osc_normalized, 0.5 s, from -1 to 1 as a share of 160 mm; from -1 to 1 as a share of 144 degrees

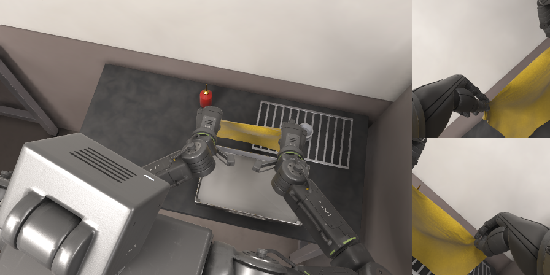R 513 -243 186, 44 3 -90, 90 6 44, 0, tips 14 38 102, 19 49 105, 4 51 104, -10 45 103, -23 47 92. L 500 -49 188, 44 4 -90, -90 -6 -44, 0, tips 14 -34 106, 20 -43 106, 2 -38 105, -10 -38 102, -23 -40 92. Base. Camera 36 -146 1199, 37 10 -92, 28 -96 1

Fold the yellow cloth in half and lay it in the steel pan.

[0.045, -0.188, -0.002, 0.000, 0.000, 0.000, 1.00, 0.000, 0.000, 0.000, 0.000, 0.000, 0.000, 0.000, 0.000, 0.000, 0.000, 0.000, 0.000, 0.000, 0.000, 0.000, 0.043, -0.181, -0.001, 0.000, 0.000, 0.000, 1.00, 0.000, 0.000, 0.000, 0.000, 0.000, 0.000, 0.000, 0.000, 0.000, 0.000, 0.000, 0.000, 0.000, 0.000, 0.000, 0.000, 0.000, 0.000]
